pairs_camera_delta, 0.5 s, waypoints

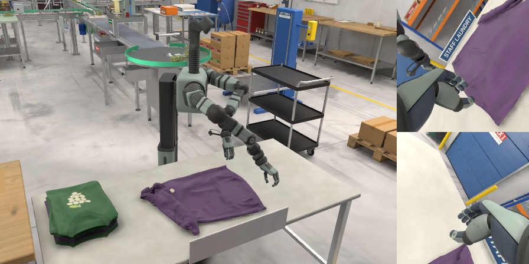R 380 263 1863, 5 92 40, 81 19 -55, 30, tips 12 18 104, 18 60 105, 3 61 105, -10 61 102. L 165 145 2079, 1 94 35, -28 -33 90, 24, tips 13 -23 104, 18 -58 105, 3 -60 105, -10 -61 102. Base. Camera 1925, 2 -90 -43

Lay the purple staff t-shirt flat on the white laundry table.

R: position x=-86 y=+45 z=-47 rotation rx=+2.2 ry=+20.4 rz=+14.8 thumb thumb_x=+0 thumb_y=-1 thumb_z=+0 index index_x=+0 index_y=+1 index_z=+0 middle middle_x=+0 middle_y=+0 middle_z=+0 ring ring_x=+0 ring_y=+0 ring_z=+0 | L: position x=+30 y=+28 z=+21 rotation rx=+5.7 ry=-2.9 rz=+0.4 grip=+6 thumb thumb_x=+0 thumb_y=+4 thumb_z=+1 index index_x=+0 index_y=-2 index_z=+0 middle middle_x=+0 middle_y=-1 middle_z=+1 ring ring_x=+0 ring_y=+0 ring_z=+0 | base forward=+0 left=+0 turn_left=+0.0
